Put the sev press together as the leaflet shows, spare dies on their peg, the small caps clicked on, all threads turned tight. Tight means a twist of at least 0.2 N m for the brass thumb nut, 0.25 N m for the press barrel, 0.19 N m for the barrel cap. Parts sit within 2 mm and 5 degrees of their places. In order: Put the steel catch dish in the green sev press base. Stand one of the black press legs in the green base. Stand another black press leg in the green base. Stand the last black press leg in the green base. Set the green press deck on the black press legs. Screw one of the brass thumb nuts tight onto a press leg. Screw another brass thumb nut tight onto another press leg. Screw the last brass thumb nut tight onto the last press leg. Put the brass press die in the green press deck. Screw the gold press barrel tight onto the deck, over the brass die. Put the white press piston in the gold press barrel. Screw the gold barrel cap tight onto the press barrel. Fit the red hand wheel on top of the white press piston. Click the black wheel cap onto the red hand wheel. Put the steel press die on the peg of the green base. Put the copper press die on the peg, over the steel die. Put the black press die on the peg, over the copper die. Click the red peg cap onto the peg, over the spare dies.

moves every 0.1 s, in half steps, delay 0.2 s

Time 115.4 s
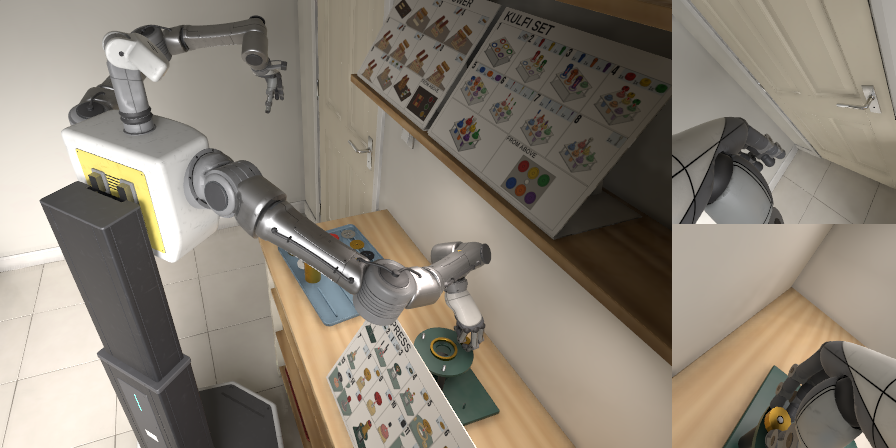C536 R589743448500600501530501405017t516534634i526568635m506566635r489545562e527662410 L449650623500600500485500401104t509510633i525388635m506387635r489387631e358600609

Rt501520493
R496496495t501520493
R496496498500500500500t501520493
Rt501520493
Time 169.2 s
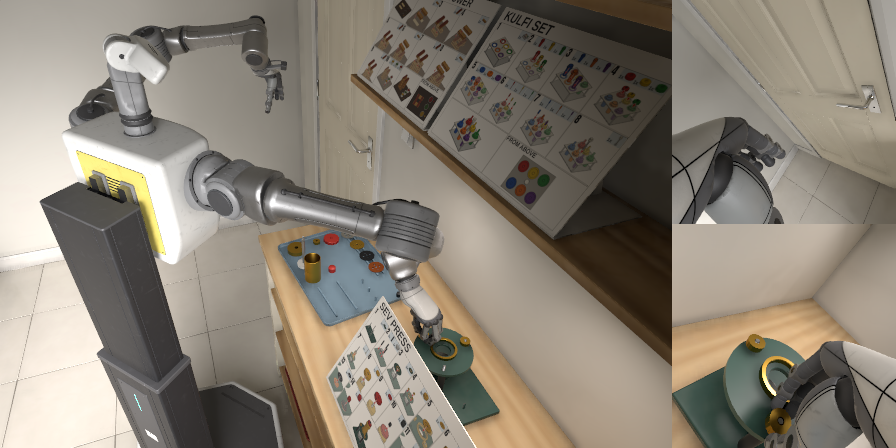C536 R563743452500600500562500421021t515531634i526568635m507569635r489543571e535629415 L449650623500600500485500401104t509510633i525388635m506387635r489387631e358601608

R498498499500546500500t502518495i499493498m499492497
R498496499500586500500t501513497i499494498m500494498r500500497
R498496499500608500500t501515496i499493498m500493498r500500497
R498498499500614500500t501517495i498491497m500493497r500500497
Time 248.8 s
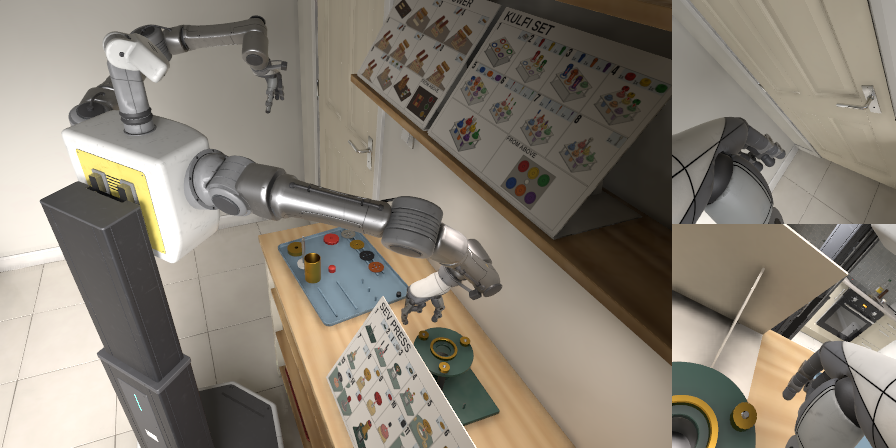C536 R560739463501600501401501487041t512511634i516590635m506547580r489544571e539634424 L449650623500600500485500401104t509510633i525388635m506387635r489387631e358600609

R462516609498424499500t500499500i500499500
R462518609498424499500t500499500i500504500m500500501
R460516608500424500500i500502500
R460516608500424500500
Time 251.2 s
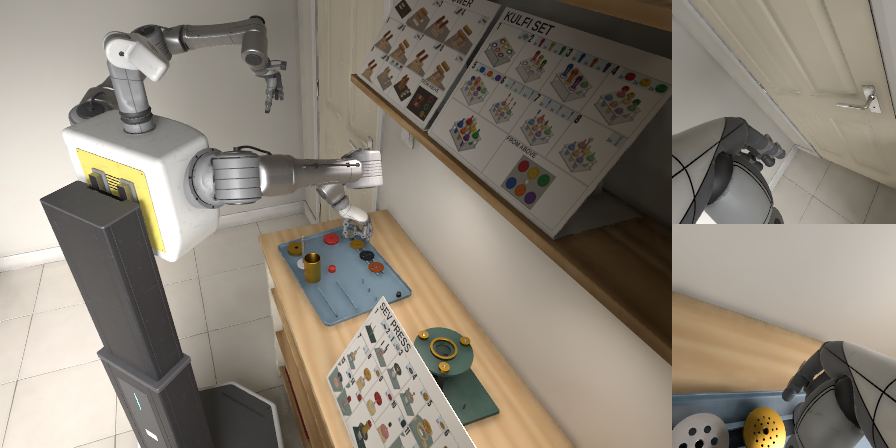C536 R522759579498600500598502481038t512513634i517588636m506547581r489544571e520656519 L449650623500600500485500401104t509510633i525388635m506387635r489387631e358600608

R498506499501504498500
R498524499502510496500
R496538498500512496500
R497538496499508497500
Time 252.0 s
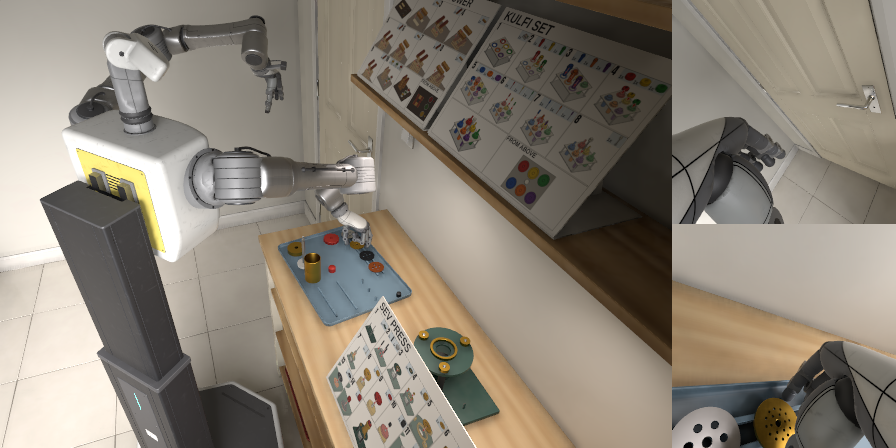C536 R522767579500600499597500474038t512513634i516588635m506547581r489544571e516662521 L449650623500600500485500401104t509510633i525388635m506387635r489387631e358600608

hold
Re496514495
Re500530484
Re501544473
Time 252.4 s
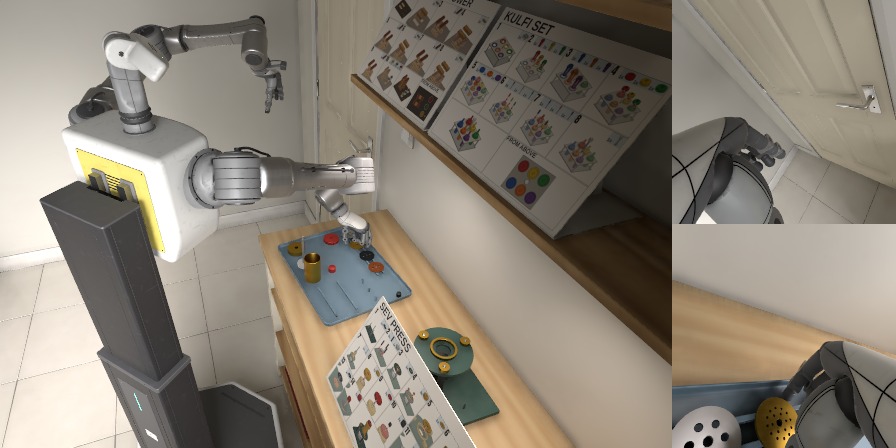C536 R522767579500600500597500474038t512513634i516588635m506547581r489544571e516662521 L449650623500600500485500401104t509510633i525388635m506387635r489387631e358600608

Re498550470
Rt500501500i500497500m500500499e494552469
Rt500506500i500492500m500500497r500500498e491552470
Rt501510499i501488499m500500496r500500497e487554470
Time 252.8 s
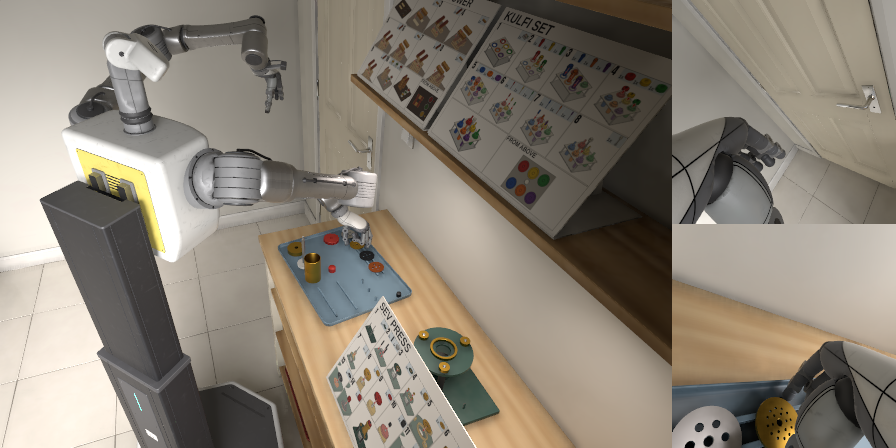C536 R522767579500600499597500474038t512513634i516589635m506547581r489544571e517669516 L449650623500600500485500401104t509510633i525388635m506387635r489387631e358600608

Rt500508499i501492499r500500497e485550474
Rt500505499m500500497r500500497
Rt500503500i500497500m500500497r500500497
Rt500501500i500498500m500500497
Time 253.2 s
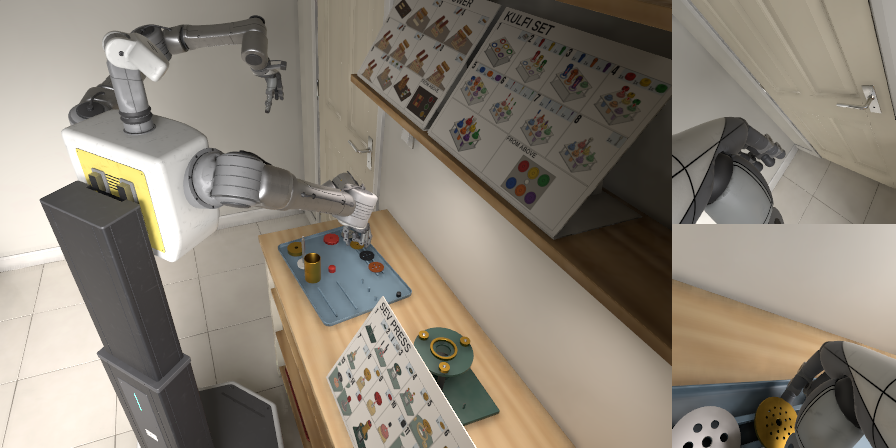C536 R522767579500600499597500474031t513518634i517583635m506547577r489544568e515679509 L449650623500600500485500401104t509510633i525388635m506387635r489387631e358600608

Rr500501499
Rt499500500i500499500m501500500r500501501
Rt500503500i500496500m500500502
Rt500508499i500492499m500500501r499500500
R499492497t501511499i501489499m500500497r500501497
R501470494t500510499e515476506
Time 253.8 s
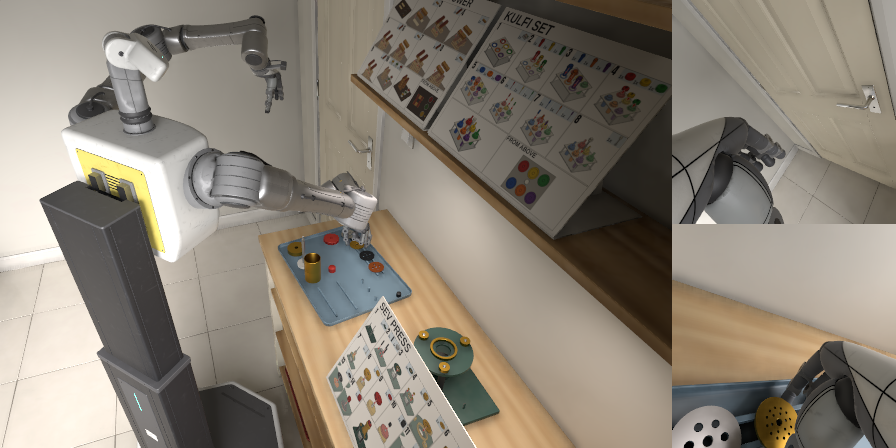C536 R522767579500600500597500474032t513517634i516583635m507547575r489545566e515680508 L449650623500600500485500401104t509510633i525388635m506387635r489387631e358600608

R507442483t500512499i501488499m500500497r500501497e536448501
R516426457500502500500t501512498m500500497r500501497e555436477
R525428427500504500500t501512498
R533442404499506502500t501512498m500501498
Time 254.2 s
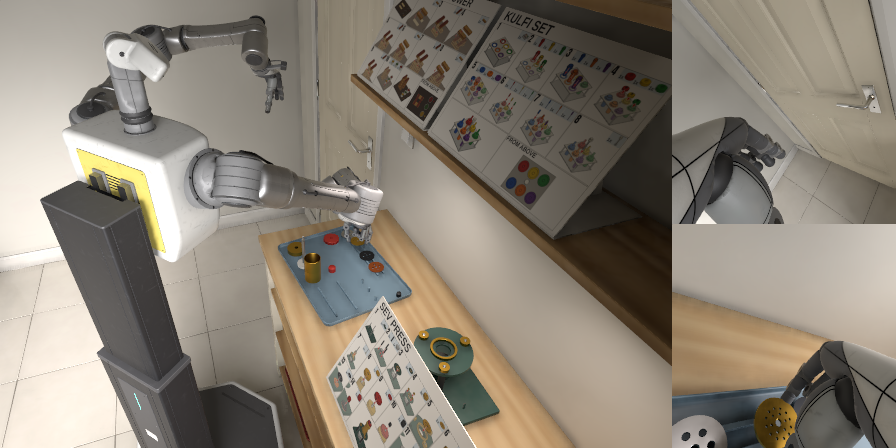C536 R523760577500600500597500474030t513518634i516582635m507547571r489546563e519675508 L449650623500600500485500401104t509510633i525388635m506387635r489387631e358600608

R539458394499506502500t500511499m500501498r500500499
R542472388499506502500t500511499
R542478388497506501500t500511499
R542480388497506501500t500512498
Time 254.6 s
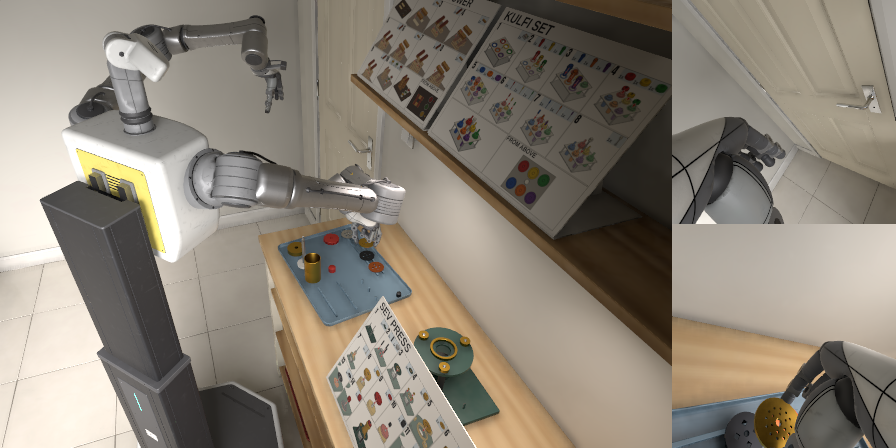C536 R530749558500600501596500471031t513518634i516582636m507548568r489546561e532665493 L449650623500600500485500401104t509510633i525388635m506387635r489387631e358600608

R540482387t500512498
R540482387500506500500t500512498
R539482389500506500500t500512498
R539480389497506501500t500512498
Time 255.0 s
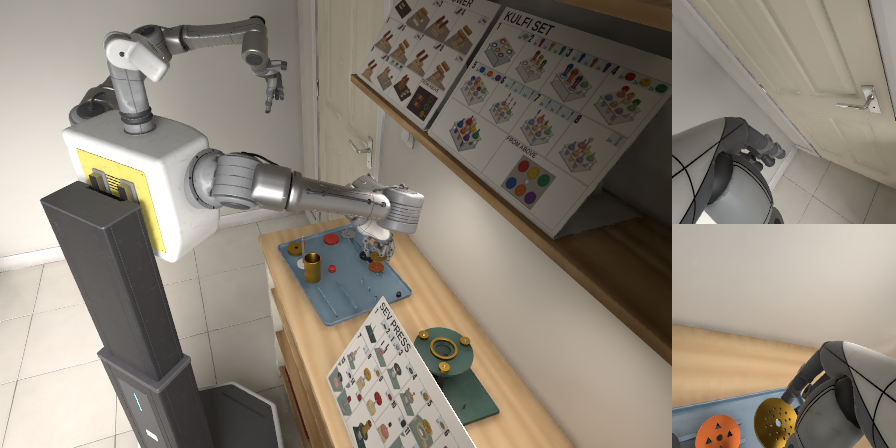C536 R539746535500600500595500468031t513518634i516582636m507548568r489546560e540657473 L449650623500600500485500401104t509510633i525388635m506387635r489387631e358600608

R539480389497506501500t500512498
R541482390500506500500t500512499
R541482390500506500500t500512499
R539482389t500512499
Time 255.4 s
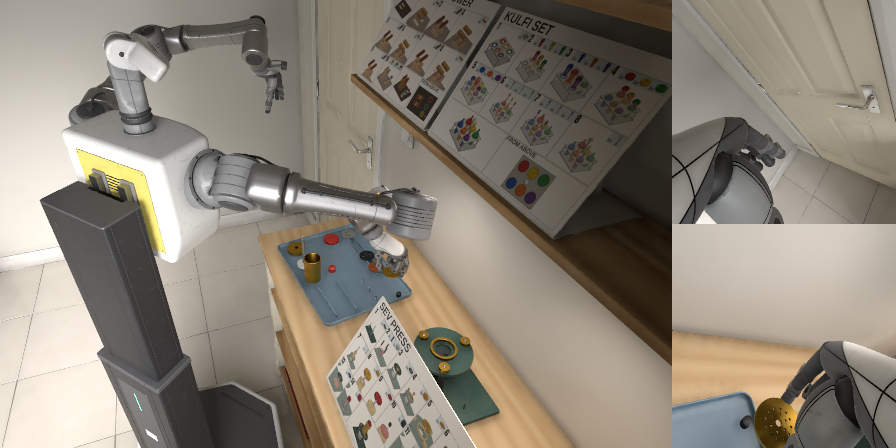C536 R548743512500600500593500463031t513518634i516582636m507548568r489546560e544647454 L449650623500600500485500401104t509510633i525388635m506387635r489387631e358600608

R538480391500504500500t500512498e488446421
R539480389498506499500t500512498e484448424
R539480389498506499500t500512498e481442433
R540482392500506500500t500512498e481436447
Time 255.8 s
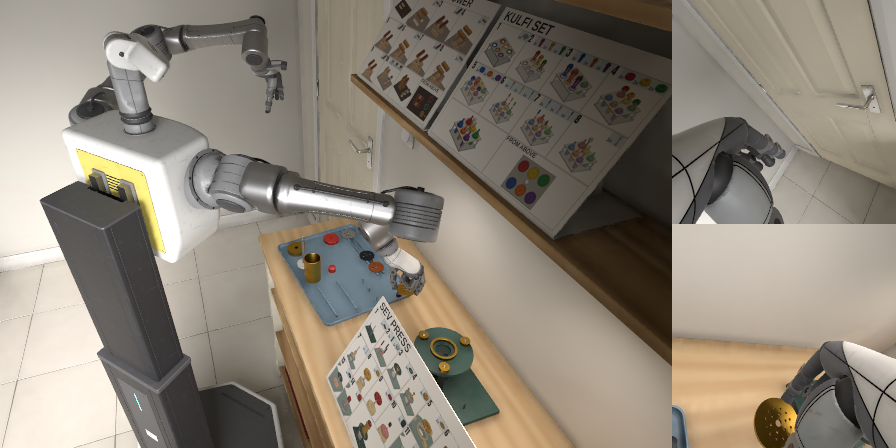C536 R556740490500600501592500461031t513518634i516582636m507548568r489546560e543635436 L449650623500600500485500401104t509510633i525388635m506387635r489387631e358600608

R540480392500506500500t500512498e479432450
R539480389500506500500t500512498
R539484389500506500500t500512498
R539486389500506500500t500512499
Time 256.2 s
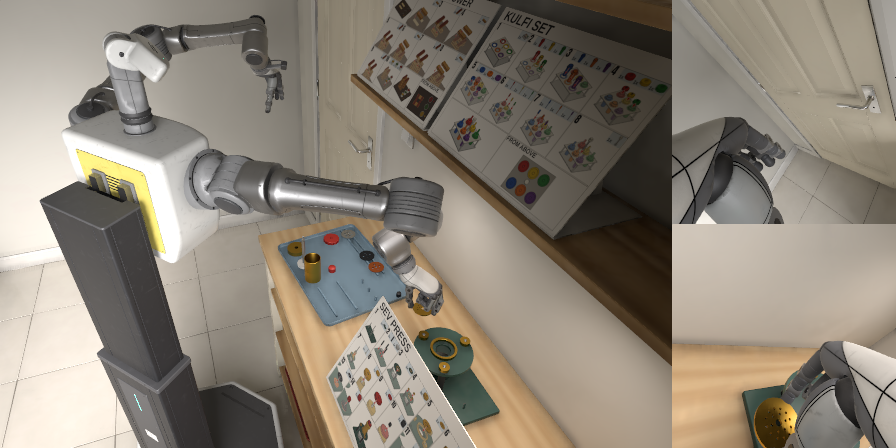C536 R565736468500600500590500457031t513518634i516582636m507548568r489546560e539622423 L449650623500600500485500401104t509510633i525388635m506387635r489387631e358600608

R536492399t500511499
R525508423498504499500t500512499
R516518449t500512498
R506514476t500512498
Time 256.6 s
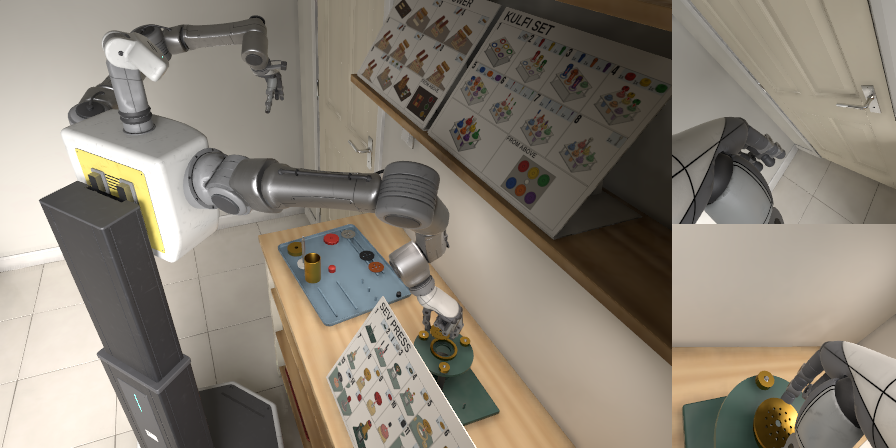C536 R573735446500600500589500454031t513518634i516582636m507548568r489546560e534611416 L449650623500600500485500401104t509510633i525388635m506387635r489387631e358600609

R499504493500500500500t500512498
Rt500512498
Rt500512498
R496498500501500498500t500512498
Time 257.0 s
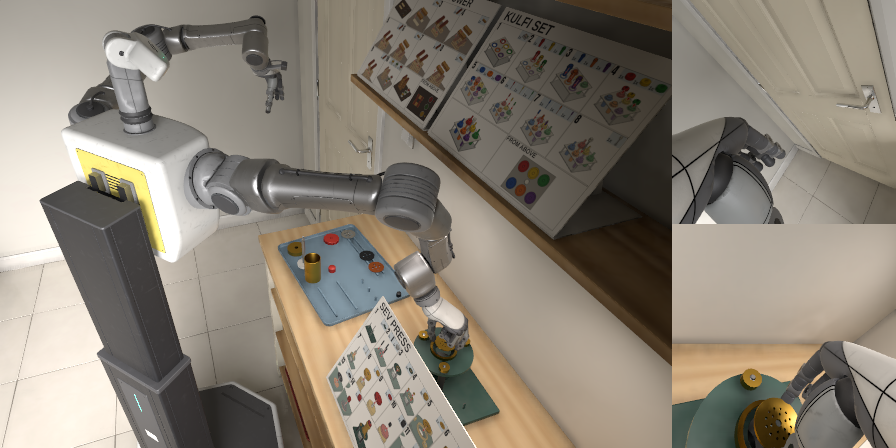C536 R575738442500600500588500453031t513518634i516582636m507548568r489546560e534612416 L450650623500600500485500401104t509510633i525388635m506387635r489387631e358600609

R496502498508500498500t500511498
R496508498513500498500t500511499
R496512498t500512499
R496514500t500512499
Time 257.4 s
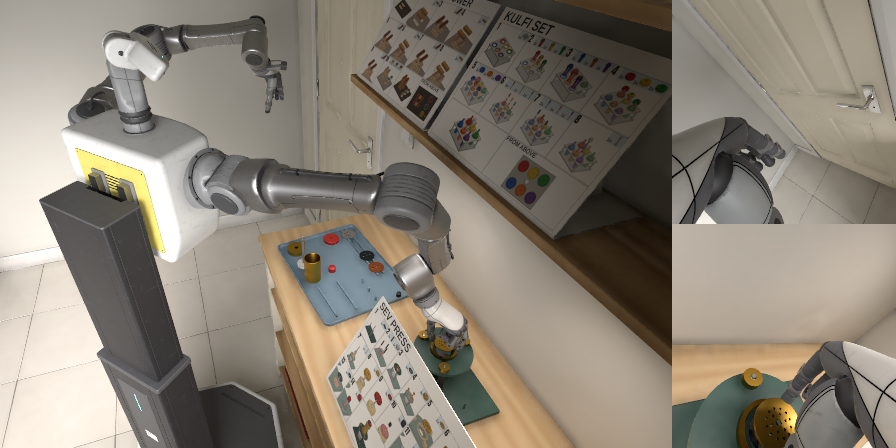C536 R575738442501600503588501453031t513518634i516582636m507548568r489546560e534612416 L449650623500600500485500401104t509510633i525388635m506387635r489387631e358600609

Rt500512498
Rt499512498
Rt500512498
Rt499512498
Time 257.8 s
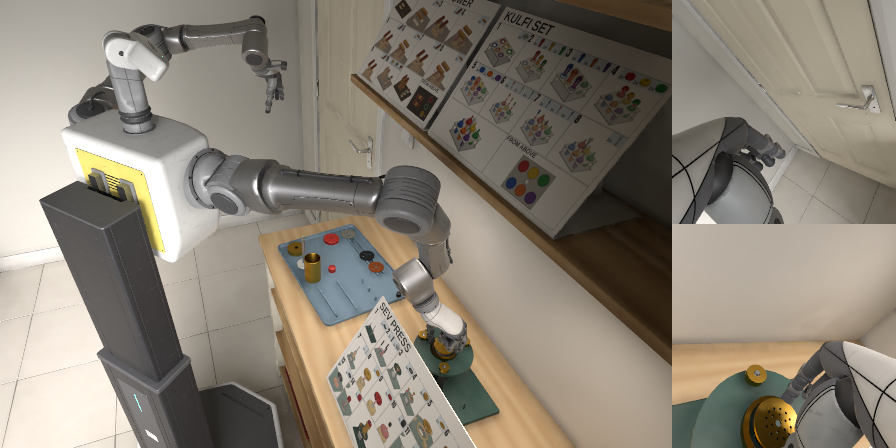C536 R575741442501600506588502453031t513518634i516582636m507548568r489546560e534613416 L449650623500600500485500401104t509510633i525388635m506387635r489387631e358600609

R496498498t500508499i501492499
Rt500502500i500498500
Rt500499500i500501500
hold
Ri500501500
Rt500499500i500501500
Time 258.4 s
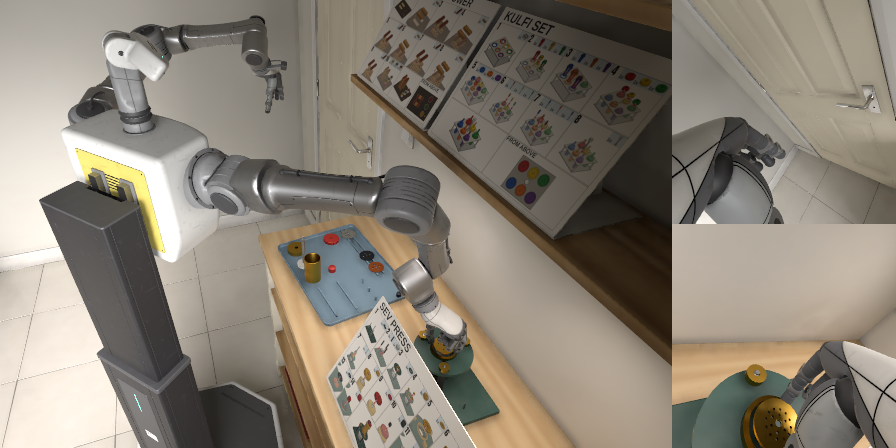C536 R575741442501600506588502453032t513517634i516583636m507548568r489546560e534613416 L449650623500600500485500401104t509510633i525388635m506387635r489387631e358600609

Rt499497500i500504500
hold
Rt500499500m500499505r500498505
Rm500499506r500497507
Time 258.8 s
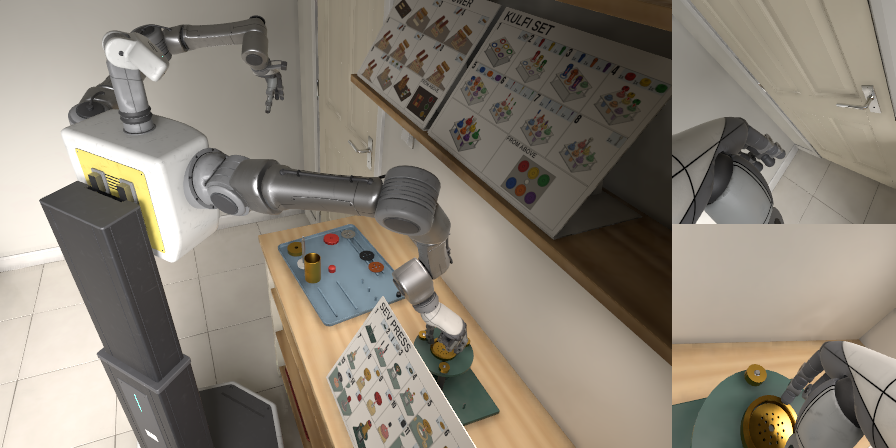C536 R575741442501600506588502453035t513515634i516585636m507548568r489546560e534613416 L449650623500600500485500401104t509510633i525388635m506387635r489387631e358600609

R498496499m500500506r500498508
R498492499m500500507r500499506
R498488499m500500506
R496480500r500500502
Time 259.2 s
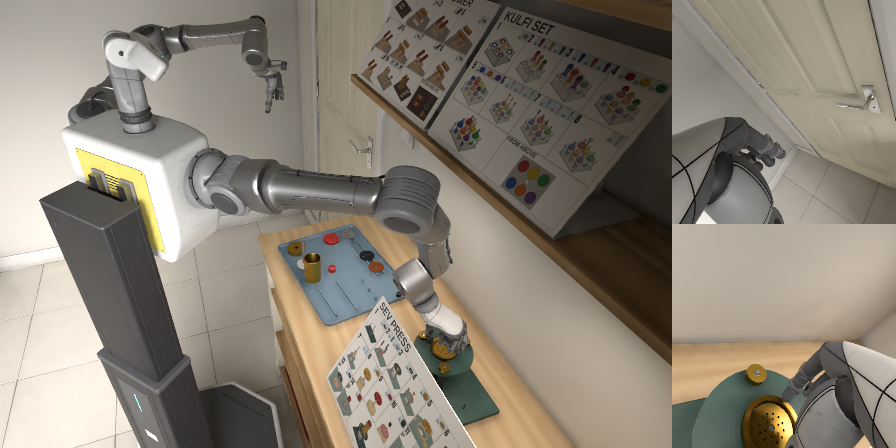C536 R575741442501600506588502453037t513514634i516587636m507547573r489544567e534613416 L449650623500600500485500401104t509510633i525388635m506387635r489387631e358600609

R496476500m500500502
R496482498r500500501
hold
hold
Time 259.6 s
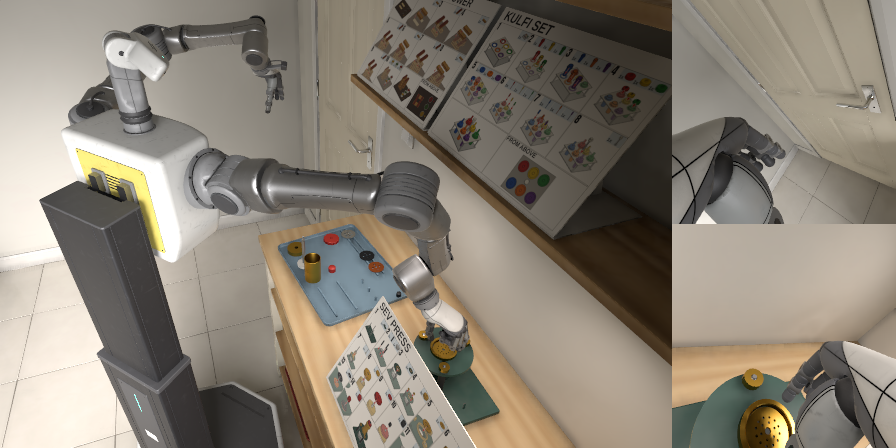C536 R575738442501600505588502453036t513514634i516587636m507547579r489543571e533610415 L449650623500600500485500401104t509510633i525388635m506387635r489387631e358600609

hold
hold
hold
Rt499496501i501505501m499500508
Rt498488501i504514501m499507528
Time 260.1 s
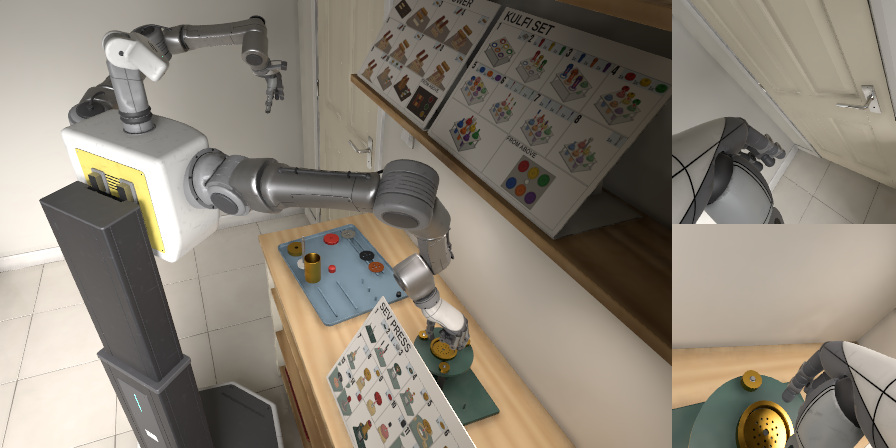C536 R575737442501600506588502453036t513514634i516587636m507547580r489543571e533610415 L449650623500600500485500401104t509510633i525388635m506387635r489387631e358600609

Rt497481500i506517501m499535549
Rt497481498i505515499m501558545
Rt498487498i503508499m502552526
Ri503506499m500528506
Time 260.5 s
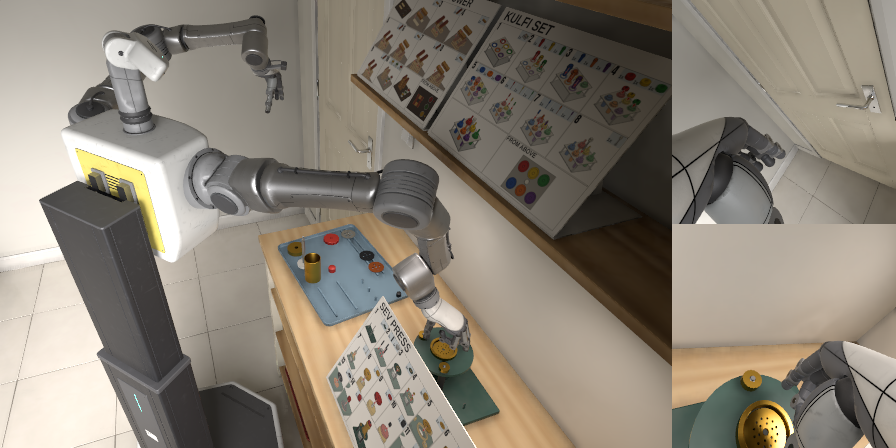C536 R575737442501600506588502453069t510499635i522605637m507564622r489543571e533610415 L449650623500600500485500401104t509510633i525388635m506387635r489387631e358600609

Rm500515500
hold
R494492503500498500500t500503500i500498500m500497499
R483480516500490500500t501507500i500495500m500489499
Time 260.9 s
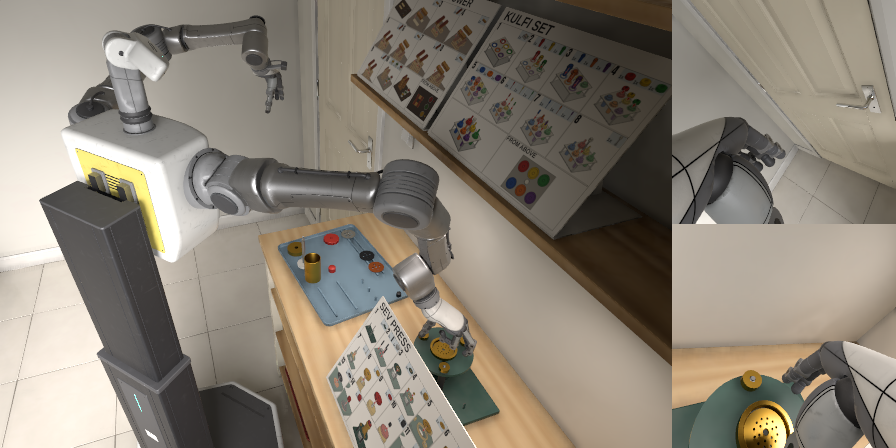C536 R575737442501600506588502453103t509490633i525612635m507609636r489543571e533610415 L449650623500600500485500401104t509510633i525388635m506387635r489387631e358600609

R464472533500478500500t501509501i500493500m500489500
R441478555500464500500t502510500i501494498m500491500
R425490573500454500500t502510500i501496498
R417500583498448499500t501505500i501496499m500495500
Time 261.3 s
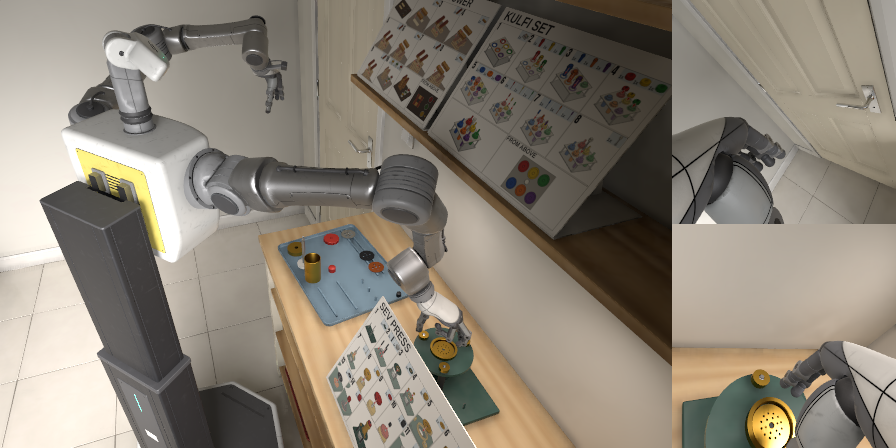C536 R570734447500600505593502462088t510498634i525603637m507600635r489543571e532607415 L449650623500600500485500401104t509510633i525388635m506387635r489387631e358600609

R416504584498448499500t501504500i500496500m500497500
R415506582500448500500t500503500i500494500
R417506583500448500500t500504500i500499500
R415506582500448500500t500501500i500499500
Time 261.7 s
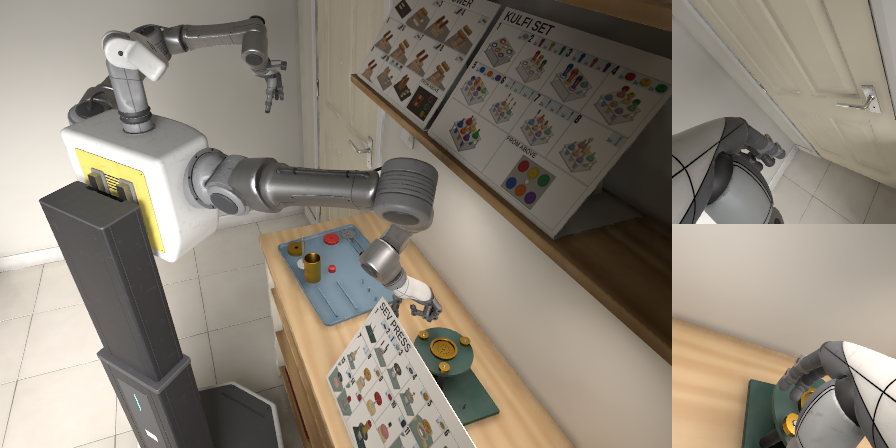C536 R554734463499600504600501498074t511506634i526597635m507594635r489543571e533609416 L449650623500600500485500401104t509510633i525388635m506387635r489387631e358600609

R415504582500448500500t500501500i500499500
R415504582500448500500i500498500
R414506584500448500500
R415506582500448500500
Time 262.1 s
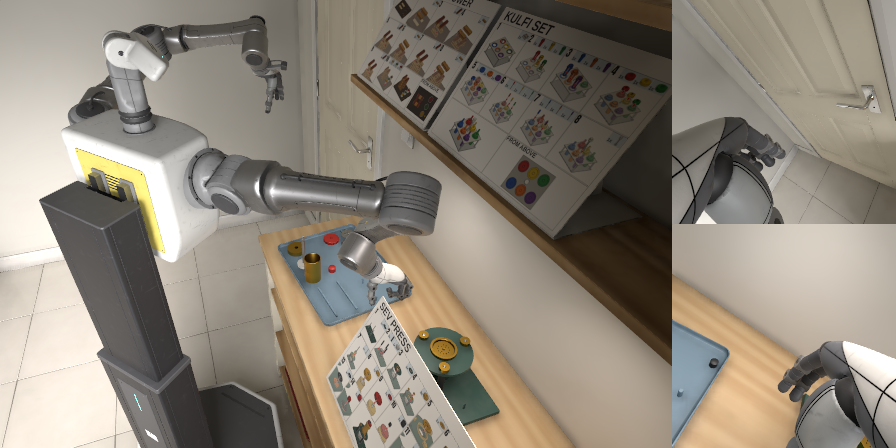C536 R537735480498600502594501535070t512508634i526595635m507594635r489543571e536616418 L449650623500600500485500401104t509510633i525388635m506387635r489387631e358600609

R415506582500448500500
R415504582500448500500e514562533
R415504582501448498500
R415504582501446498500
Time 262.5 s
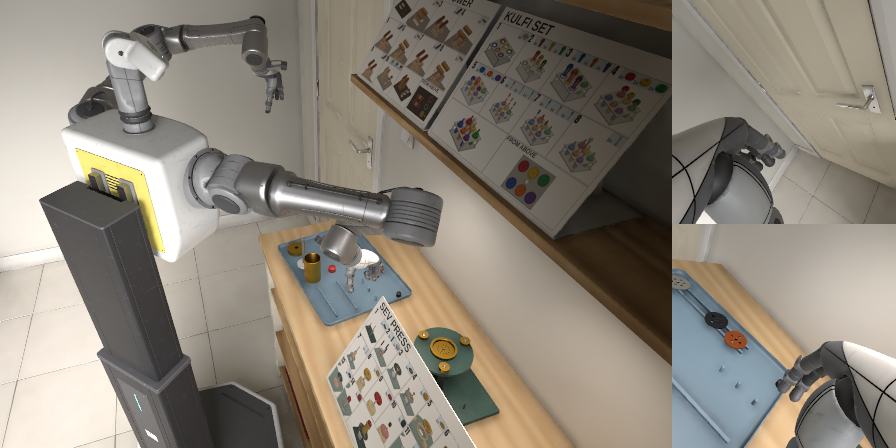C536 R520737498498600500575501566069t512508634i526594635m507594635r489543571e539628424 L449650623500600500485500401104t509510633i525388635m506387635r489387631e358600609

R415504582500448500500
R416506584502448501500
R417506583502448501500
R418504581500448500500
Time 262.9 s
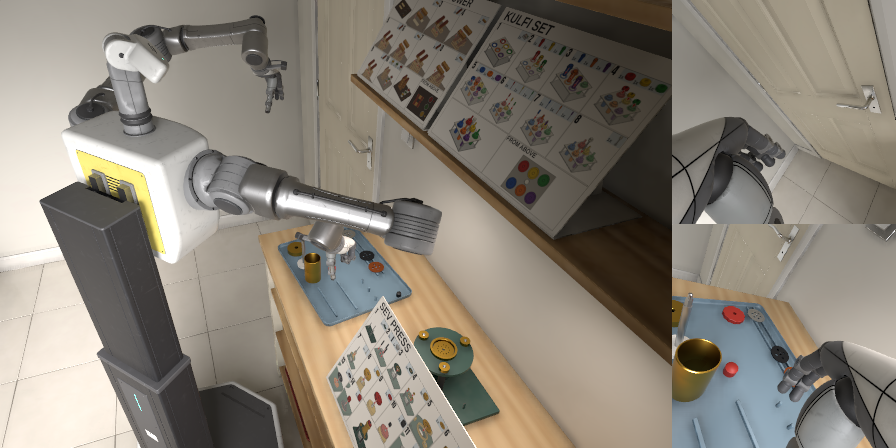C536 R503738515499600499545501589069t512508634i526594635m507594635r489543571e542641433 L449650623500600500485500401104t509510633i525388635m506387635r489387631e358601608

R422504574500452500500
R436502561502462501500
R454502543502472501500
R475500521
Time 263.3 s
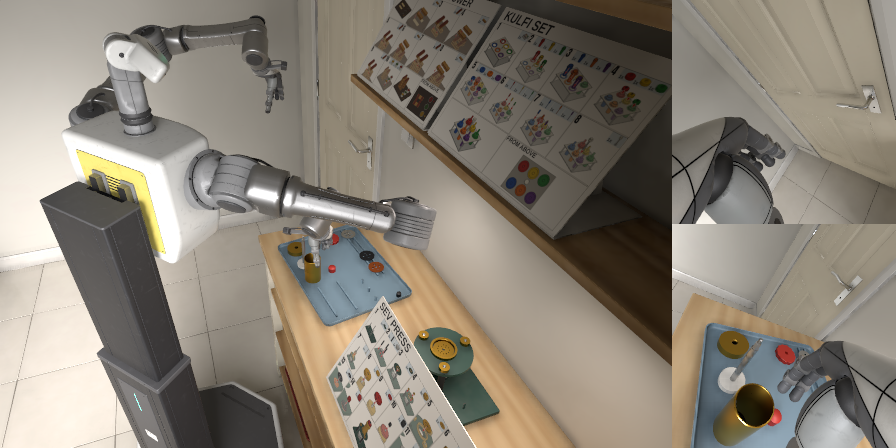C536 R487739531500600499511501599069t512508634i526594635m507594635r489543571e543651450 L449650623500600500485500401104t509510633i525388635m506387635r489387631e358600608

hold
R497498496500500500500
hold
hold
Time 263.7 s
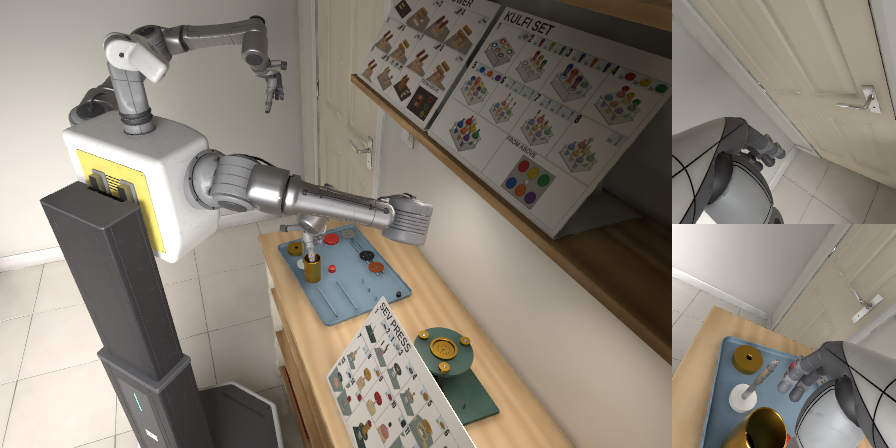C536 R483740535500600500502500600069t512508634i526594635m507594635r489543571e543653456 L449650623500600500485500401104t509510633i525388635m506387635r489387631e358600608

hold
hold
R497500501
hold
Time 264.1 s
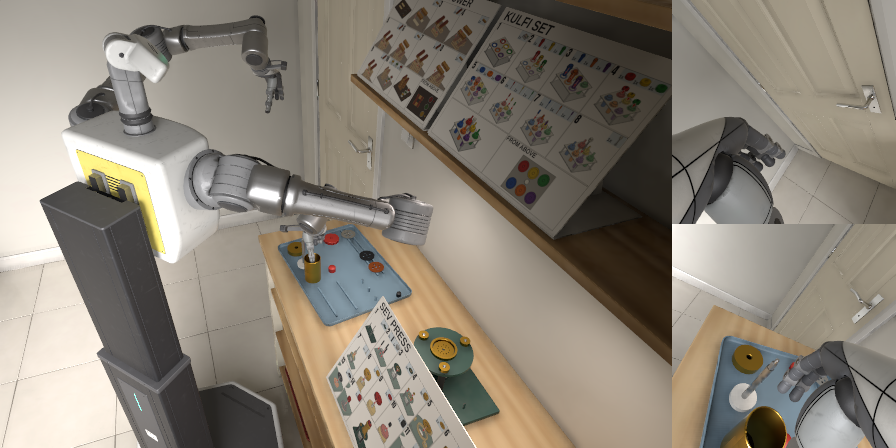C536 R483740535500600500502500600069t512508634i526594635m507594635r489543571e543653456 L449650623500600500485500401104t509510633i525388635m506387635r489387631e358600608

hold
R498514499
R498528499
R497538501
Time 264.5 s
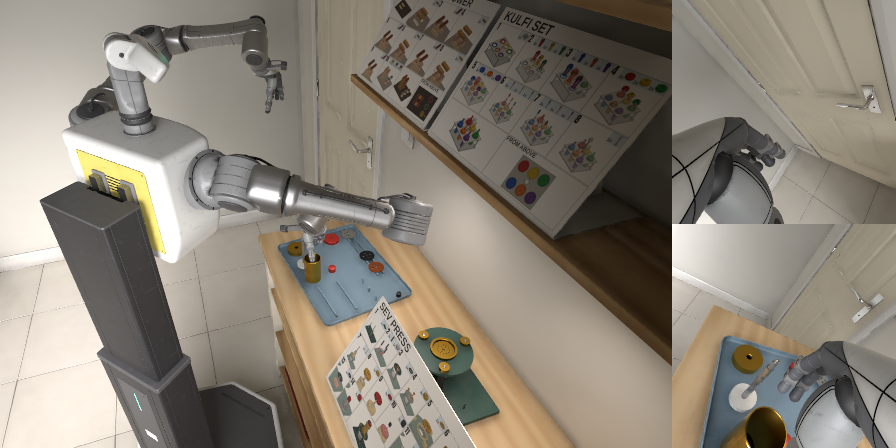C536 R483740535500600500502500600069t512508634i526594635m507594635r489543571e543653457 L449650623500600500485500401104t509510633i525388635m506387635r489387631e358600608

R497536501e493522510
R496530498e496514507
R498520499
R498510499
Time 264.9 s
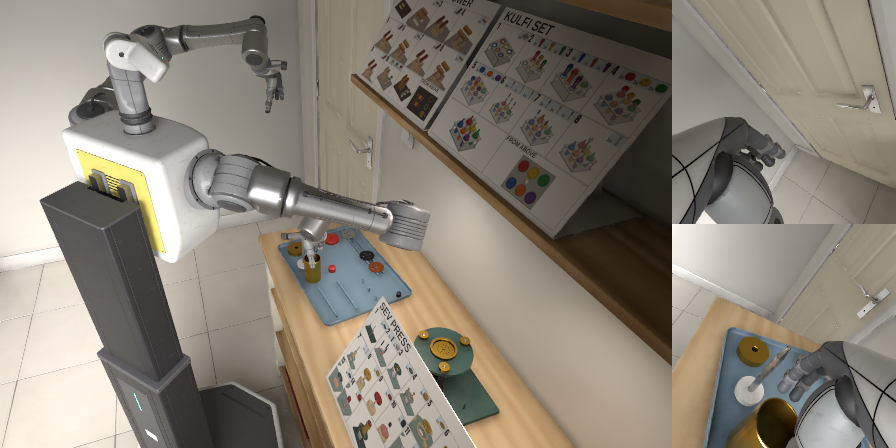C536 R483748536500600500502500600069t512508634i526594635m507594635r489543571e542658457 L449650623500600500485500401104t509510633i525388635m506387635r489387631e358600608

hold
R496498498
hold
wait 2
Rt501504500i500496500m500497500
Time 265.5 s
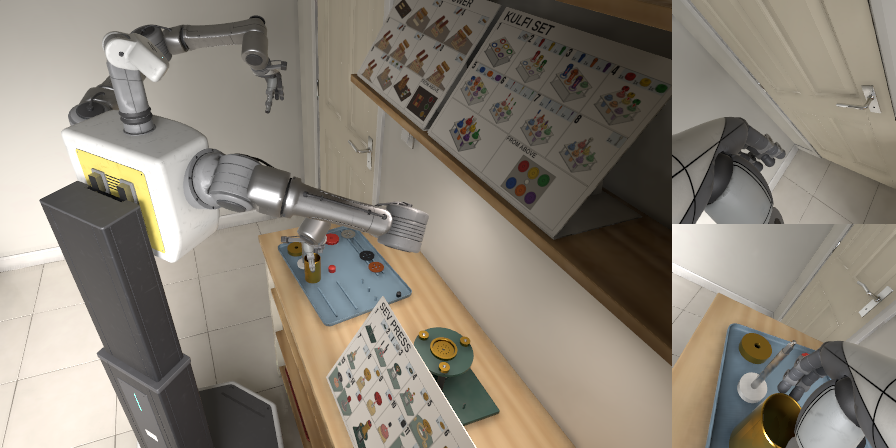C536 R483750536500600500502500600069t512508634i526594635m507594635r489543571e541659458 L449650623500600500485500401104t509510633i525388635m506387635r489387631e358600608

Rt501506500i500495500m500495500
Ri500495500m500495500
Rt501505500i500495500m500495500
Rt501504500i500495500m500495500
Rt501504500i500495500m500495500
Rt501504500i500495500m500495500
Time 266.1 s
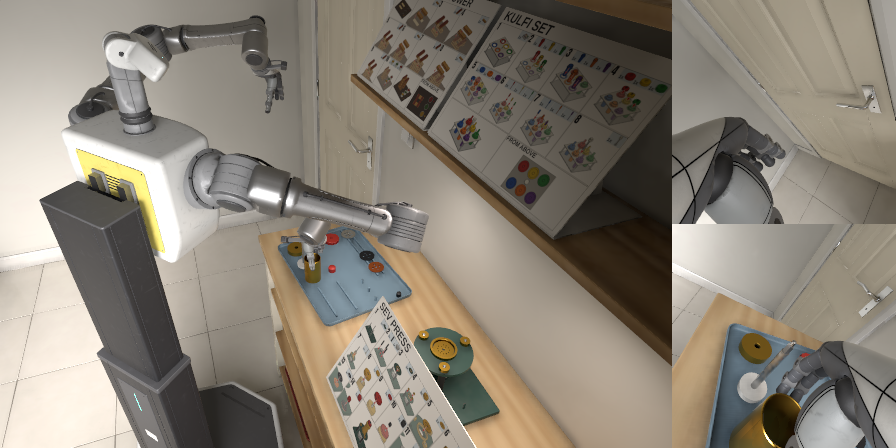C536 R483750536500600500502500600057t513514634i526588635m507588635r489543571e541659458 L449650623500600500485500401104t509510633i525388635m506387635r489387631e358600608

Rt500499500i500495500m500499500
Rt500504500i500498500m500498500
Rt501514498i499494499m500493498r500501497
Rt502525496i499490498m500489497r500500497
Rt502526495i498488498m500488497r500500497
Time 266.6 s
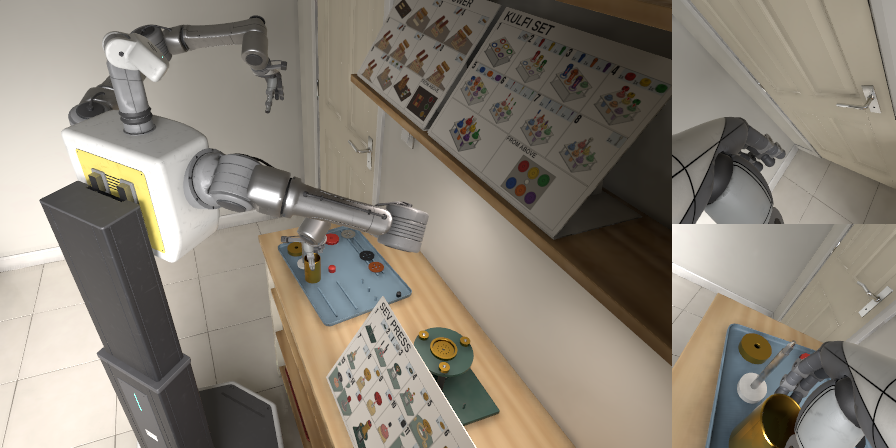C536 R483750536500600500502500600051t513516634i526583636m507584635r489543571e541659458 L449650623500600500485500401104t509510633i525388635m506387635r489387631e358600608

R499484497t502527495i499487498m500487497r500500497
R501462498t502526495m500486497r500500497
R512440486500508500500t502526495r500500497
R531426464500518500500t502526494i498487498r500501497
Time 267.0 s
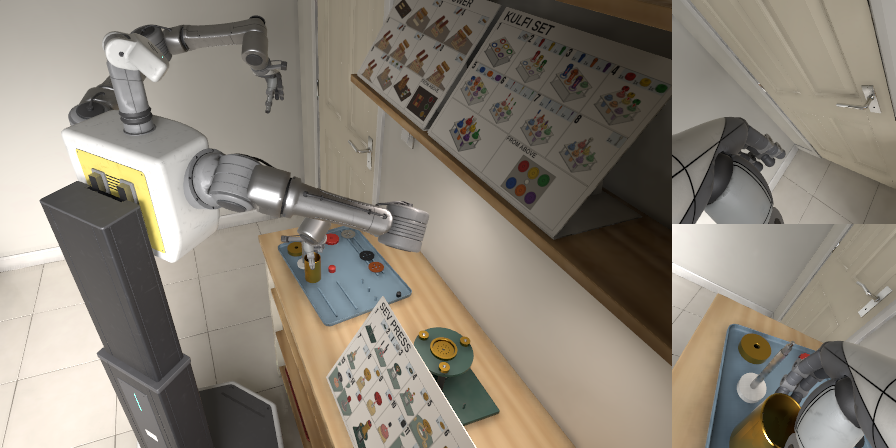C536 R484748535500600500502500600048t513518634i526583635m507584635r489544567e541659457 L449650623500600500485500401104t509510633i525388635m506387635r489387631e358600608

R548430444500528500500t502526494m499486496r500501497
R562446431500534500500t502526494r500501497
R567464425500536500500t502526494r500501497
R570474424500538500500t502526494
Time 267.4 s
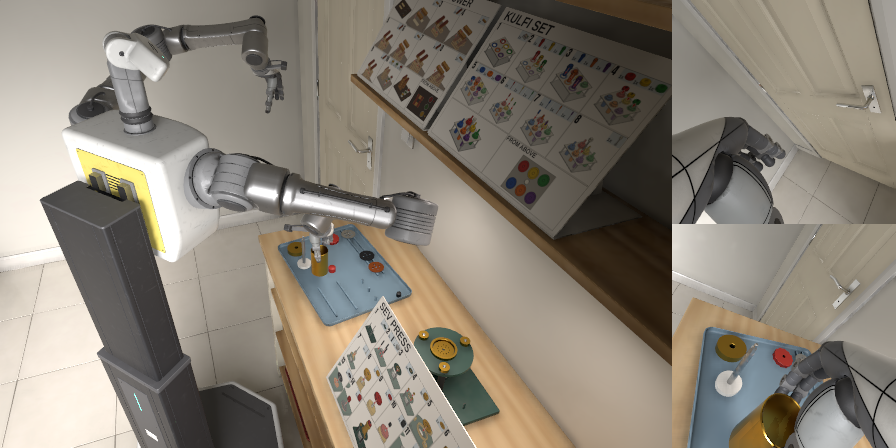C536 R491735528500600500516500599048t513518634i526582635m507583635r489545563e543647449 L449650623500600500485500401104t509510633i525388635m506387635r489387631e358600608

R569478426499538497500t502526494r500501499
R571482427499538497500t502526494r500501499
R569482426498538499500t502526494
R570484424500538500500t502526494
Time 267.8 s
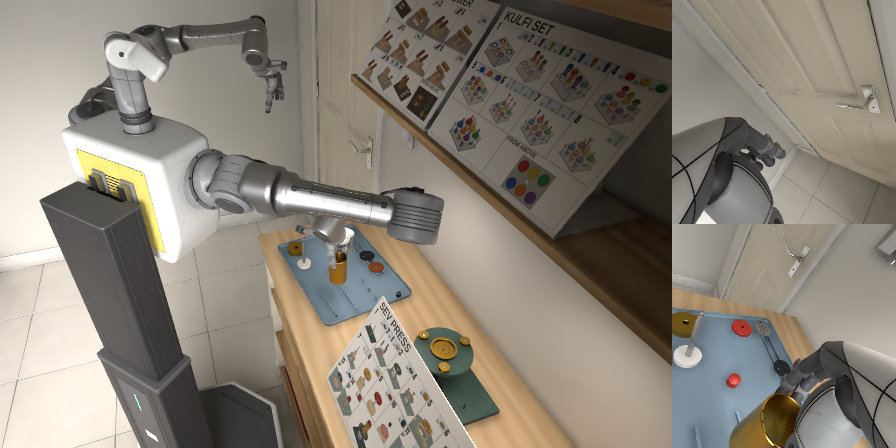C536 R506730512500600500542500591048t513518634i526582635m507583635r489546561e542634432 L449650623500600500485500401104t509510633i525388635m506387635r489387631e358600608

R570482424500540500500t502526494
R570482424498540499500t502526494
R570482424498538499500t502526494
R569482426499538497500t502526494
